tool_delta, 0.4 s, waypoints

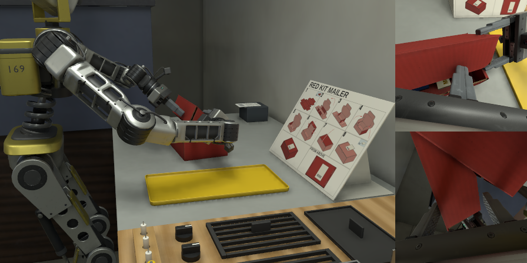R 2 331 1236, -42 10 90, -61 70 -36, 77. L -65 309 1297, 76 64 -12, -16 0 -99, 0. Base. Camera 465, 0 28 96, 100 1 0

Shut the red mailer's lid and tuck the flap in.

R502505496485502496499 L494501502500500500500
